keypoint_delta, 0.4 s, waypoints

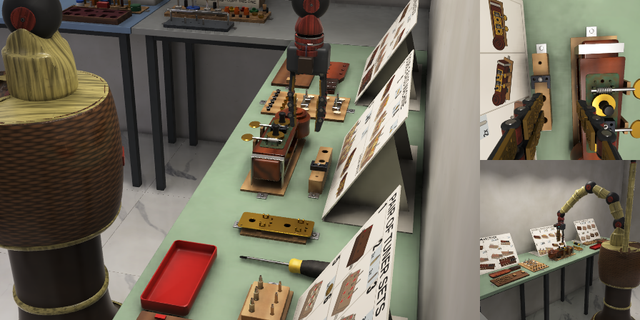R 153 627 1387, 1 100 0, -97 1 26, 47. Camera 779, 0 47 88, 100 0 0

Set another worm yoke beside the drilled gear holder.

R441504571500500500499500498
